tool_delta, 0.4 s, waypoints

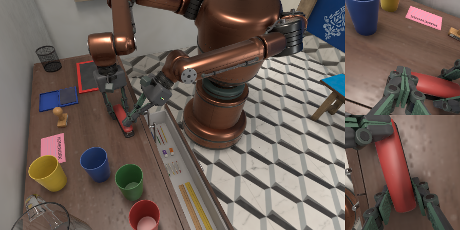R -193 603 562, 5 99 -10, -88 0 -48, 37. L -141 565 482, -65 68 -34, -47 0 88, 0. Camera 1427, 2 74 67, 100 -3 0

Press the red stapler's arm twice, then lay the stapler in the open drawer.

R499501500501500499463 L524505479499495501501
